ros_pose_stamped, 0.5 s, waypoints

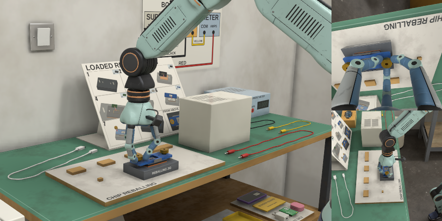R 554 -23 65, 0 0 -100, 83 55 0, 21, tips 0 -19 146, 16 9 146, -16 9 146. Camera -38 959 445, 45 -87 -22, -88 -47 2
pose: {position: {x: 0.5536, y: -0.0230, z: 0.0655}, orientation: {x: -0.472, y: -0.882, z: -0.001, w: 0.002}}
gripper: {position: 0.0211}
thumb: {thumb_x: 0.0000, thumb_y: -0.0188, thumb_z: 0.1463}
index: {index_x: 0.0161, index_y: 0.0091, index_z: 0.1461}
middle: {middle_x: -0.0158, middle_y: 0.0094, middle_z: 0.1464}

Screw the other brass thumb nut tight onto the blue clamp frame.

pose: {position: {x: 0.5533, y: -0.0230, z: 0.0661}, orientation: {x: -0.863, y: -0.505, z: 0.000, w: 0.001}}
gripper: {position: 0.0066}
thumb: {thumb_x: 0.0000, thumb_y: -0.0129, thumb_z: 0.1444}
index: {index_x: 0.0085, index_y: 0.0052, index_z: 0.1424}
middle: {middle_x: -0.0081, middle_y: 0.0037, middle_z: 0.1426}
